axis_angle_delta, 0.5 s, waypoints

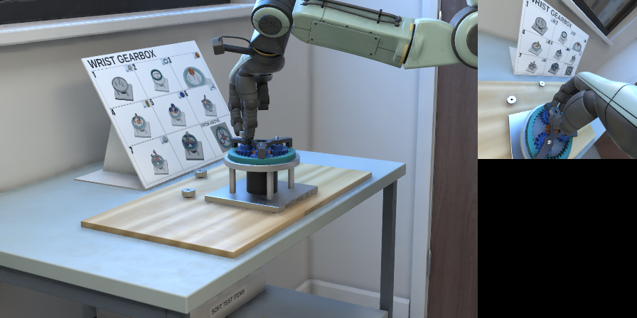R 509 128 145, 2 -1 -100, 79 -61 2, 16, tips 19 39 148, 31 74 149, 7 74 149, -13 52 67. Camera -421 1288 451, 62 -75 -24, -78 -63 -2

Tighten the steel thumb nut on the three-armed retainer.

position: 0.0 -0.1 0.0; rotation: -0.01 0.02 -1.00 33.0; gripper: 0.1; thumb: 0.2 2.0 -0.6; index: -0.1 -0.9 -0.3; middle: 0.1 -0.7 -0.3; ring: 0.0 -0.2 0.1
